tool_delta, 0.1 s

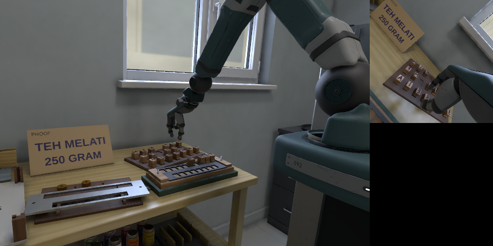R -23 233 903, 3 100 1, -65 1 76, 18, tips 15 24 124, 15 71 125, 6 43 74. Base. Camera 365, 1 20 98, 100 -5 0

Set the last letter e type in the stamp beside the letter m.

R504535534497492488501t500500500i500500500m500501500 B500500500
